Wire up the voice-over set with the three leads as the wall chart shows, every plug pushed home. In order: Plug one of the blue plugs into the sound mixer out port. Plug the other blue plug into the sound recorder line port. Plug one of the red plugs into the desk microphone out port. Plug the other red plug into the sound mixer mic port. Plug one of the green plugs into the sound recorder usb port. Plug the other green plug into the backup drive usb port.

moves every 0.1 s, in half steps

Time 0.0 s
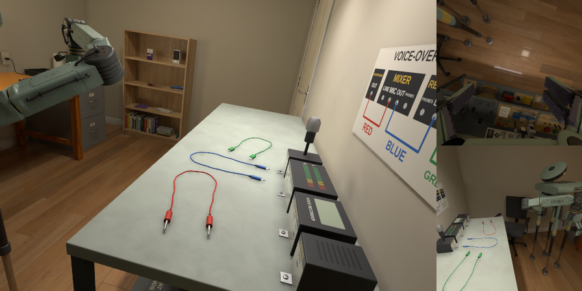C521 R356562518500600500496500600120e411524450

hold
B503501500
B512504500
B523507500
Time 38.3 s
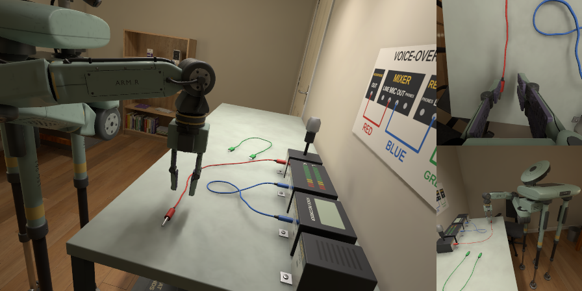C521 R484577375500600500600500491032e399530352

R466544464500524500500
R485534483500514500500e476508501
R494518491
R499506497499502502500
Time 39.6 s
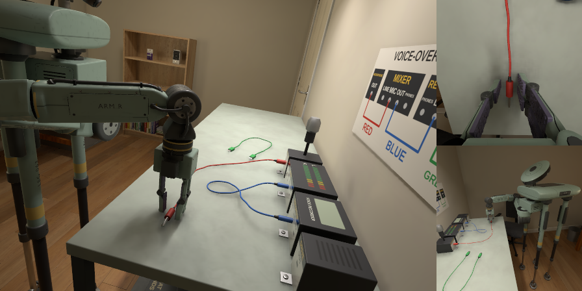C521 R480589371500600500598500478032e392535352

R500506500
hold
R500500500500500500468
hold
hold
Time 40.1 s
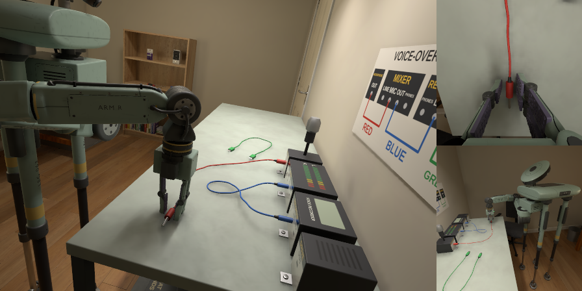C521 R480590371500600500598500478024e392536351

R500502500
hold
hold
hold
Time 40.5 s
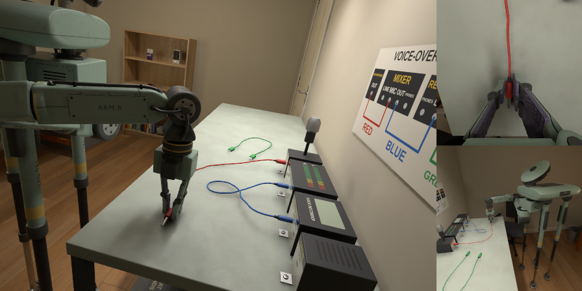C521 R480590371500600500598500478014e392536351

hold
hold
hold
R502486501
R506470506500498500500
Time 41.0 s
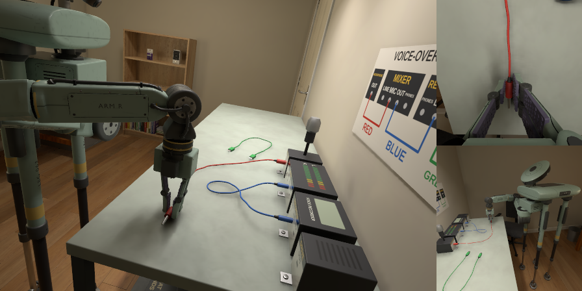C521 R480588372500600500598500478014e392535352

R520448517500490500500e523474505
R535440531500478500500e545468504
R556452550500460500500e574478499
R571476564500444500500e595496496
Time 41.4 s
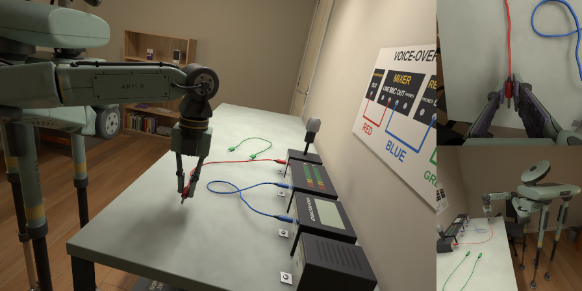C521 R489577380500600500600500500014e402530352

R581492570500434500500e607504499
R579496569500434500500e606508505
R578494571501432498500e606508512
R578496571501432498500
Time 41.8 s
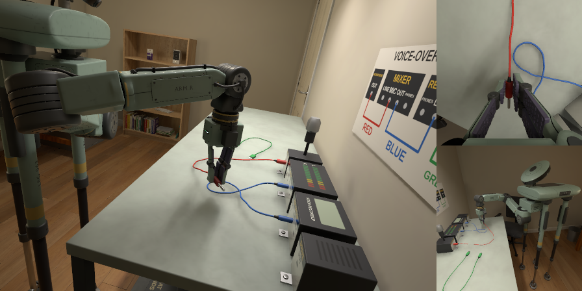C521 R506576394499600500587501548014e425531353

R580498572501432498500
R580500572501434498500
R578502571499434497500e598510540
R579506569499432497500e593508547
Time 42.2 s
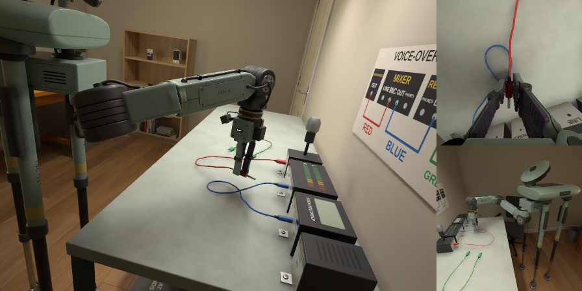C521 R522576408499600500559500581014e448534360

R582516566501436498500
R582522557501442498500
R576524529499464497500
R563518502499486497500
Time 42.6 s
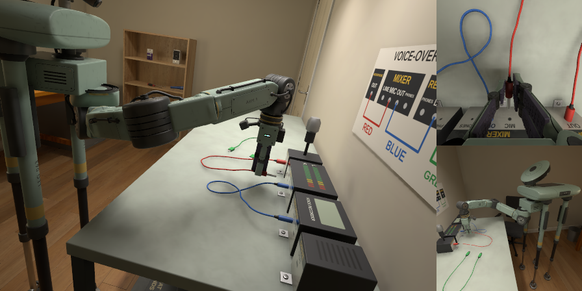C521 R540580419499600500522500598014e466539370

R540510492
R520504494e506498506
R508500495e497494501
hold
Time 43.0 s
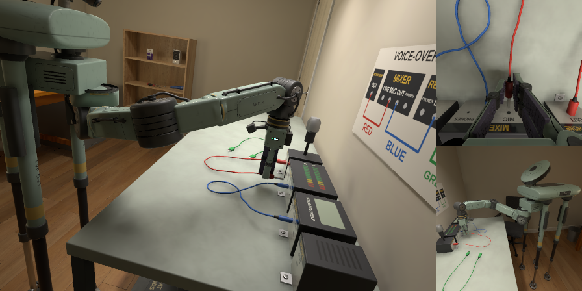C521 R544581418500600500522500598014e469539372

hold
hold
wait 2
R508500498
R517500496
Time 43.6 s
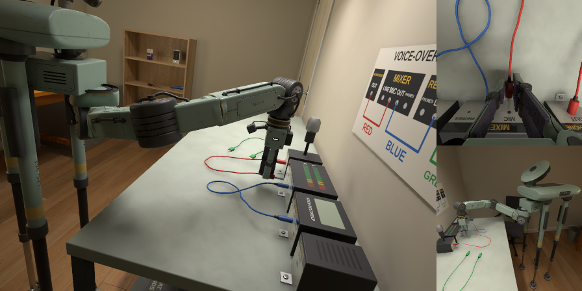C521 R545581417500600500522500598014e469539373

R521500497
R521500497
R522500495
R523500493
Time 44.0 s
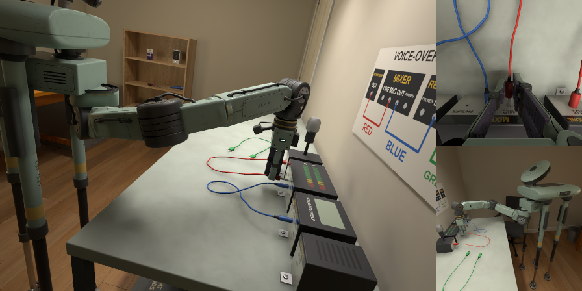C521 R549581417500600500522500598014e472540375

R523500493
R526502493
R526502493
R529502492
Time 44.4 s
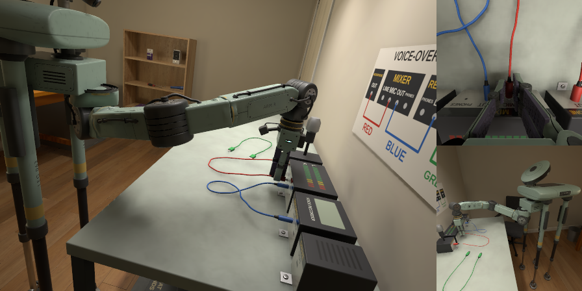C521 R553581416499600500521500598014e475540378

R520502494
hold
hold
R504502498
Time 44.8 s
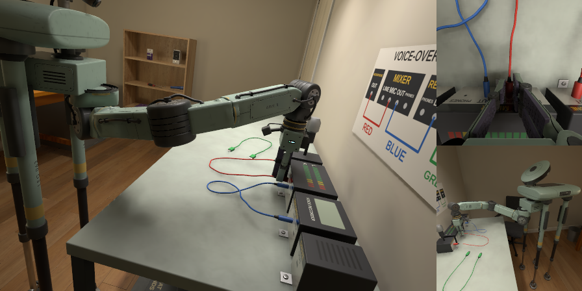C521 R555581415498600500521500598014e476540379

R498502499e491492492
hold
R498500499
hold
hold
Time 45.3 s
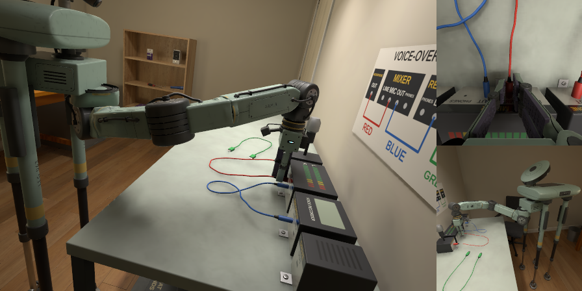C521 R555581415500600500521500598014e474539378

R500500500500500500518
hold
R501500498
hold
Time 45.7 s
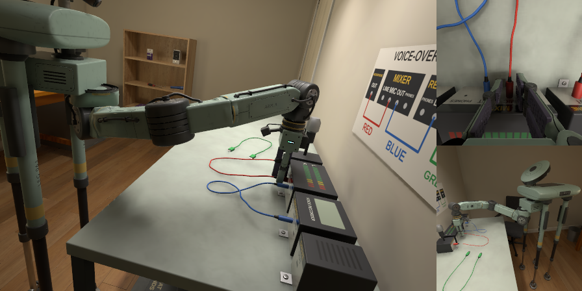C521 R555581415500600500521500598031e474540378

hold
hold
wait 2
R491490504
R479476508500504500500
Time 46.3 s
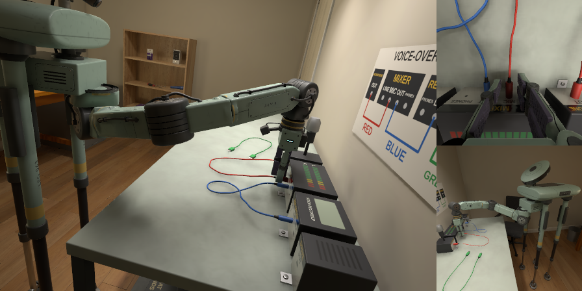C521 R553580416500600500522500598032e474539378

R466460521500514500500
R458454537500526500500
R470468559500546500500e497470512
R486486574500564500500e512472529
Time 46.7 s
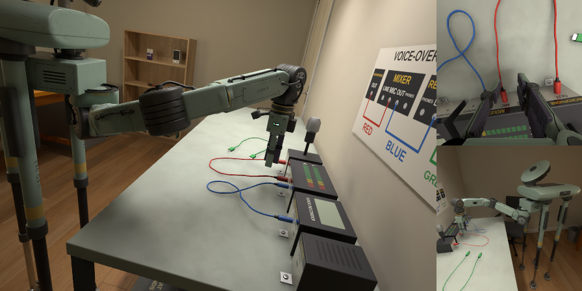C521 R547572425501600500546500589032e472534378

R497498581501570503500e520476539
R497502581502572501500
R498500579500572500500
R498500579500572500500
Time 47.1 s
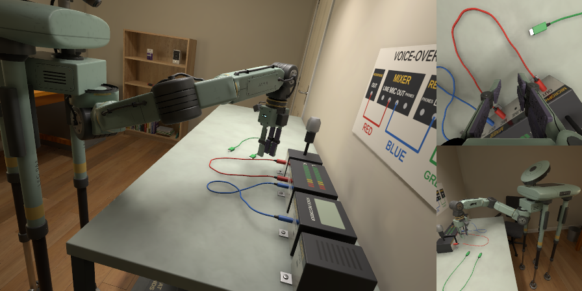C521 R546572442500600499585500553032e476530386

R499500580500572500500e519480545
R499502577501572498500
R498504579501572498500e527504543
R497510576502570501500
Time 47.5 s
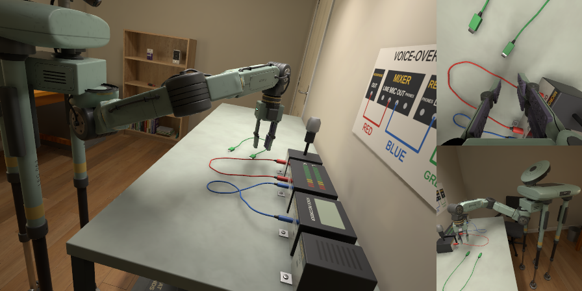C521 R546573459500600500600500504032e482527396

R498516579502572501500
R497522576500570500500
R498534563501556498500
R500544545501538498500e511506524
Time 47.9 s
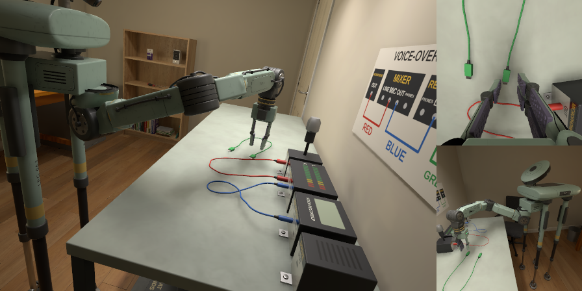C521 R546579474500600500591500459032e487528406

R498536525501520498500e504502509
R497518512500508500500e501498506
Re499498502
R502502501
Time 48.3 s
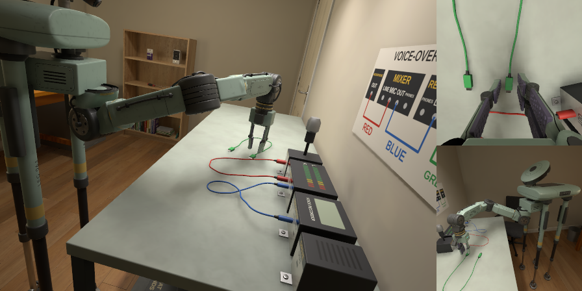C521 R546583476500600500589500454032e487528408

hold
R500500500
hold
R500500500500502500500
hold
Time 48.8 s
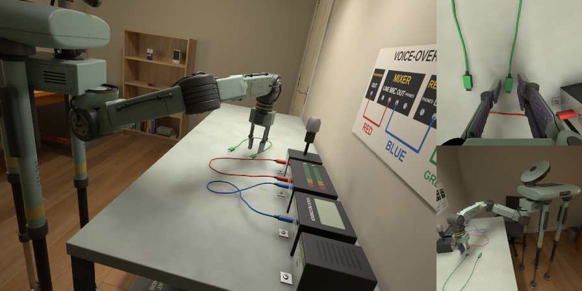C521 R546583476500600500588500453032e487529408

hold
R498512499500502500500e487472501
R498524496500506500500e480454506
R498530496500508500500e482462505
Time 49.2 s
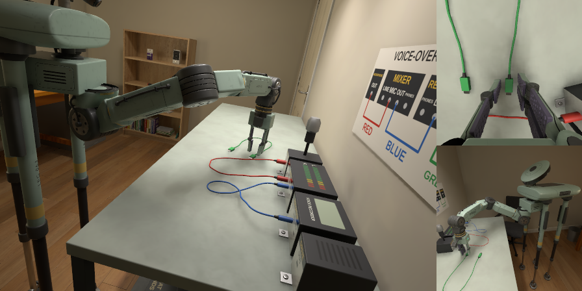C521 R545586476500600500587500451032e485524409

R499532497e491482504
R499522497e494492501
hold
hold
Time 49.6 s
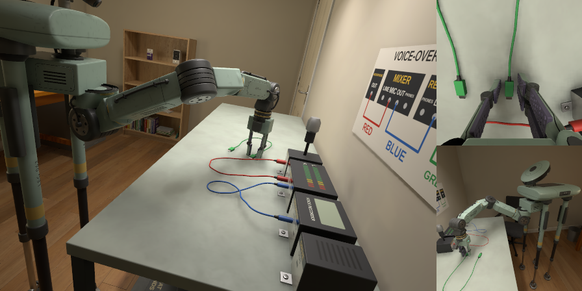C521 R545590475500600500586500450032e484521409

R500498500501500498468
R500500500
R500500500500500500500
hold
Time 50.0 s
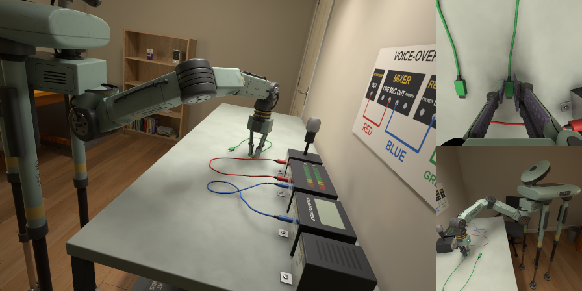C521 R545590475500600500586500450017e484521409

hold
hold
hold
hold
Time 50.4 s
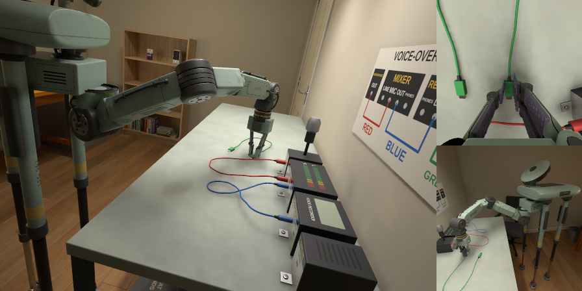C521 R545590475500600500586500450016e484521409

R499486497
R498468492e498500492
R498448477500494500500e499514476
R493438458500486500500e499528457
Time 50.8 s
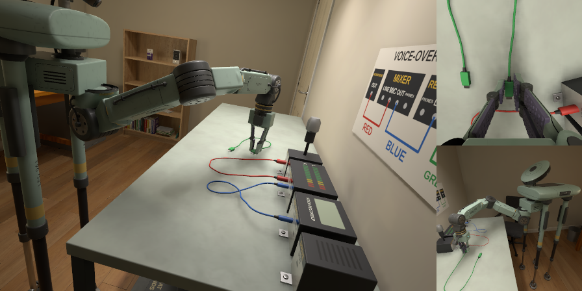C521 R545582472500600500588500452016e483522407

R490452430500472500500e490532437
R487476404499458502500e476522426
R486494394499452502500
R484496393499450502500
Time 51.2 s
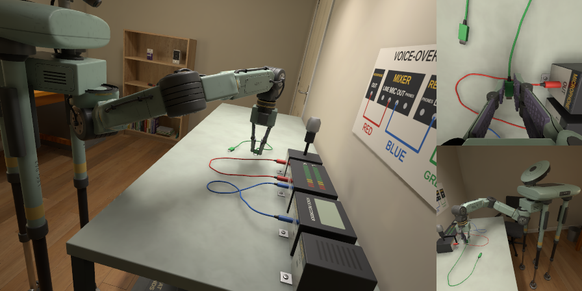C521 R542577452501600500598499481016e479527391

R484498393499450502500
R485498396499452502500e455510436
R484498393499452502500
R485496396500452500500
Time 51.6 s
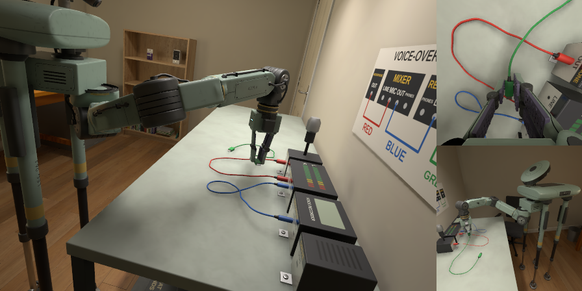C521 R538576430500600500599500517016e469530377

R485500396500450500500
R484498393499450502500e450512452
R485498396497452501500e449500461
R484496393497450501500e452506463
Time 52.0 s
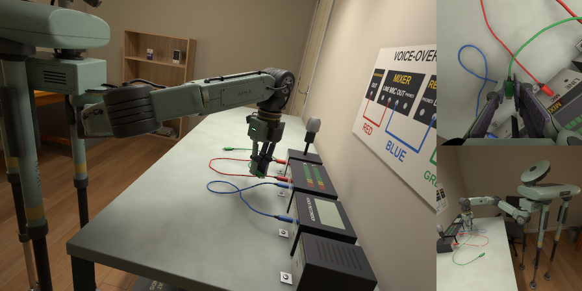C521 R534575407500600500586500551016e458533366

R484498393500450500500e454514464
R485498396500452500500e456514468
R486498394500450500500
R484500393497450501500
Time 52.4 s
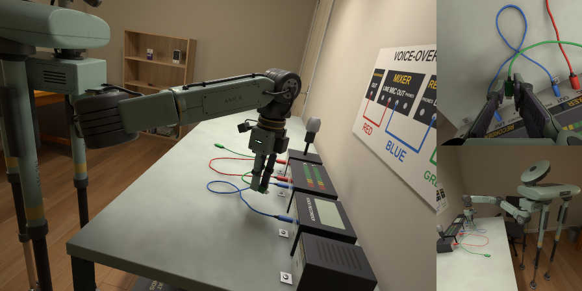C521 R531575384500600501562499579016e449537359

R485504396497450501500e466512479
R487508397498450499500e460492484
R491514398500452500500e467494489
R500520406500458500500e488510493
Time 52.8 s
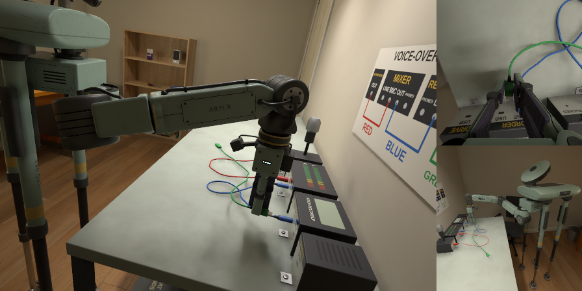C521 R528577362500600501531499595016e441538355

R526524436498472499500
R546520468
R539512491497496501500
R520504498
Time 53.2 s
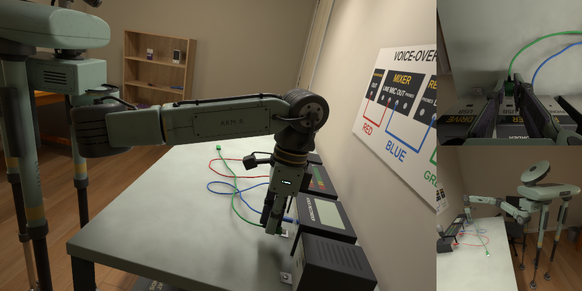C521 R535581355499600501522500598016e447541357

R509500501
hold
R502500501
hold
hold
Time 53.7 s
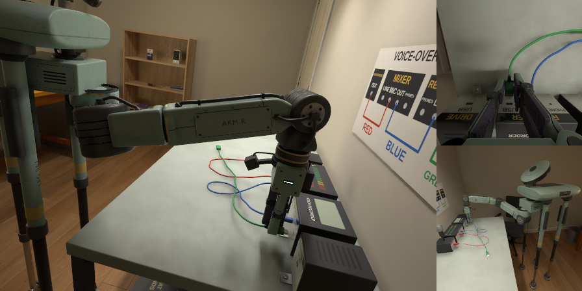C521 R536581355500600500522500598016e448541357

R510498499
R518498497
R521500497
R521500497
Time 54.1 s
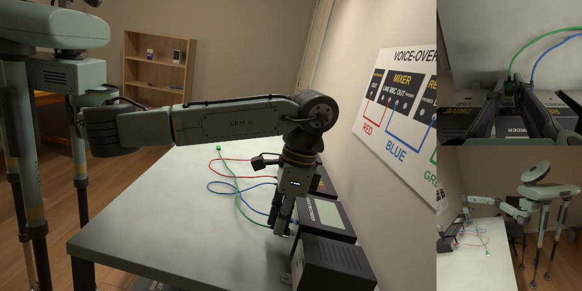C521 R539580355499600500522500598016e451541359

R521500497
R524500496
R521500497
hold
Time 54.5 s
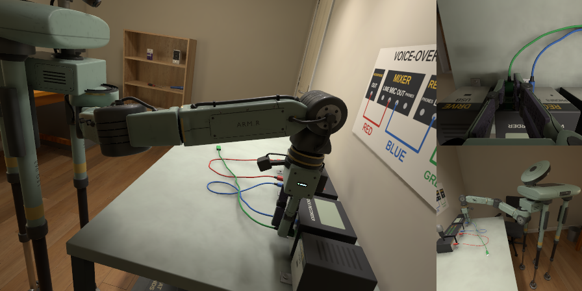C521 R541580354498600501522500598016e455541361

hold
R506500499
R500500500
R499500502e485494493
hold
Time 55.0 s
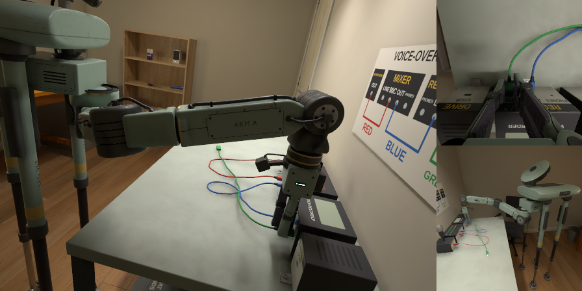C521 R541580354500600500522500598016e454541360

hold
hold
R500500500500500500516
R502500501
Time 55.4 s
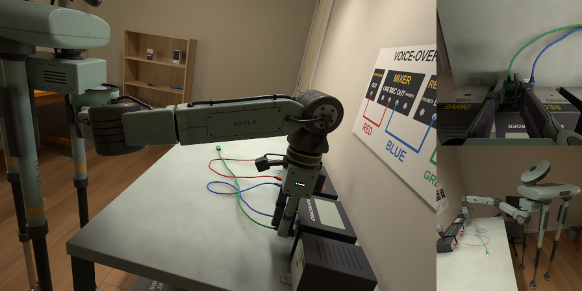C521 R541580354500600500522500598019e453541360

hold
R501500498
hold
hold
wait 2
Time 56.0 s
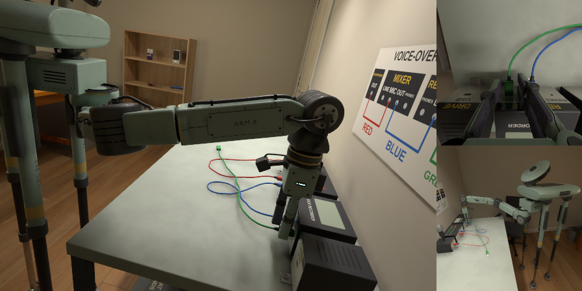C521 R541580354500600500522500598032e454541361

R489488503
R476476508
R461462525500492500500
R452458546500484500500
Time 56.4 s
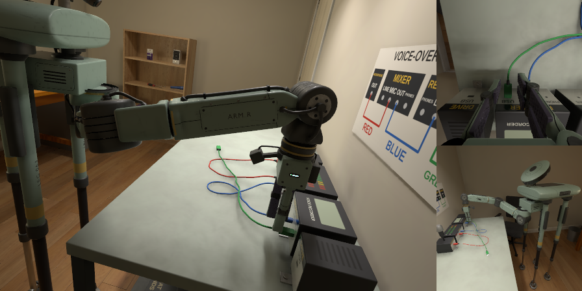C521 R537576357500600500520500598032e449539359

R459470576500472500500e466482490
R471490598502460501500e483490497
R480500608502454501500e500498500
R480500610502454501500e508502503
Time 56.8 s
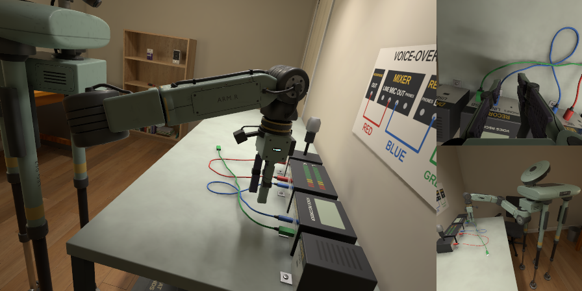C521 R530572375501600499494501600032e445536357

R477500611502454501500e513500506
R478500609502454501500e518500509
R481500609502452501500e528502513
R481500609502454501500e534502517
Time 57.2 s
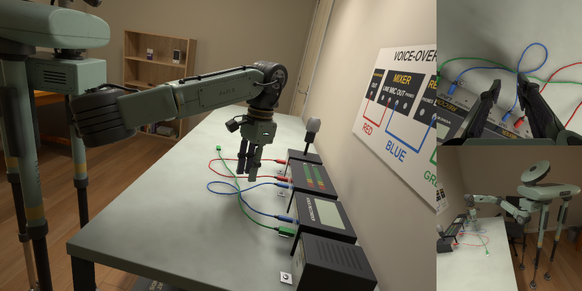C521 R526572398501600499461501592032e448536359

R479502612502454501500e538502522
R479502612502454501500e541500526
R480500610502454501500e546502529
R481498606500454500500e548500533
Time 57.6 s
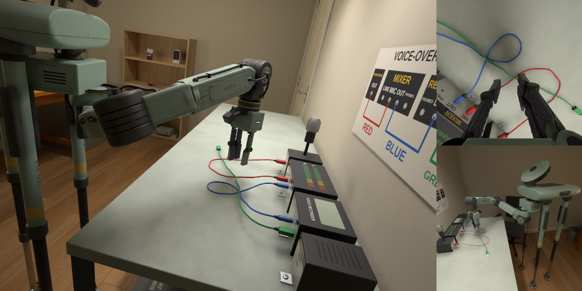C521 R521572422500600500433500574032e457536364

R480500608500454500500e551498539
R481500606502456501500e551496544
R481500606502456501500e553500547
R479500605502454501500e553498555
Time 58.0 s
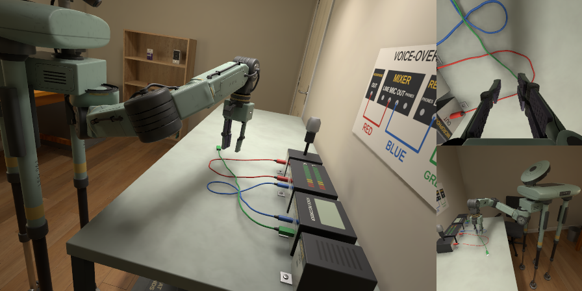C521 R517572445500600500412500547032e468535374

R478504609502454501500e554498560
R480508608500454500500e554498567
R480514603500456500500e552506568
R481524601503456499500e549512569
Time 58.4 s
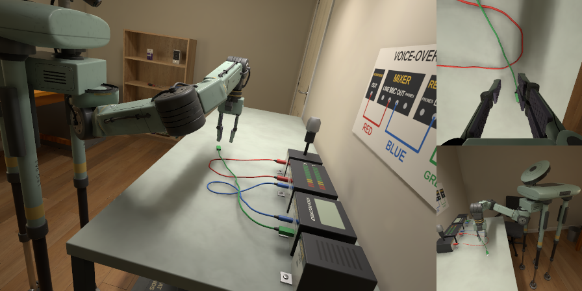C521 R513574468500600499401500514032e480535388

R487538577503464499500
R490546553500474500500
R495536527500486500500
R498516511503494499500
